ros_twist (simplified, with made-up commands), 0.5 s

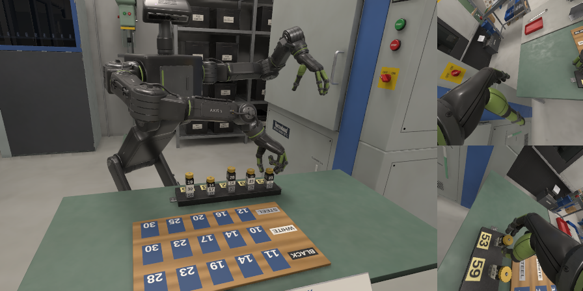R 535 59 91, 0 -1 -100, 69 72 -1, 34, tips 15 22 124, 24 71 125, 6 72 125, -10 40 65, -22 39 59. L 501 330 336, 0 0 -100, -100 0 0, 96, tips 15 12 123, 21 -106 124, 4 -106 125, -13 -107 122, -28 -104 102. Base. Camera 994 -674 480, -65 68 -34, 71 70 3

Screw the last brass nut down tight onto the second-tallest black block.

right_twist: {linear: {x: 0.001, y: -0.001, z: 0.000}, angular: {x: -0.01, y: 0.00, z: 1.37}}
right_gripper: {position: 0.019}
right_thumb: {thumb_x: 0.000, thumb_y: 0.010, thumb_z: 0.000}
right_index: {index_x: 0.000, index_y: -0.009, index_z: 0.000}
right_middle: {middle_x: 0.000, middle_y: -0.012, middle_z: 0.000}
right_ring: {ring_x: 0.000, ring_y: 0.000, ring_z: 0.000}
right_little: {little_x: 0.000, little_y: 0.000, little_z: 0.000}
left_twist: {linear: {x: 0.000, y: 0.000, z: 0.000}, angular: {x: 0.00, y: 0.00, z: 0.00}}
left_gripper: {position: 0.096}
left_thumb: {thumb_x: 0.000, thumb_y: 0.000, thumb_z: 0.000}
left_index: {index_x: 0.000, index_y: 0.000, index_z: 0.000}
left_middle: {middle_x: 0.000, middle_y: 0.000, middle_z: 0.000}
left_ring: {ring_x: 0.000, ring_y: 0.000, ring_z: 0.000}
left_little: {little_x: 0.000, little_y: 0.000, little_z: 0.000}
cmd_vel: {linear: {x: 0.000, y: 0.000}, angular: {z: 0.000}}
